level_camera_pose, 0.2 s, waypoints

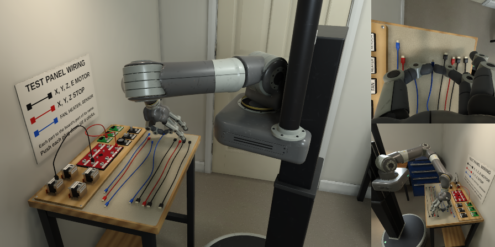R -104 648 1179, 20 93 31, 97 -14 -21, 0, tips 0 -13 158, 30 94 176, 0 10 160, -30 94 176. Base. Camera 694, 0 45 89, 100 1 0
R474662545520593531597486479000t500500500i500500500m500500500r500500500 B500500500

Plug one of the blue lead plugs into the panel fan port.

R469660541517597516597487479000t500507495m500488492r500501500
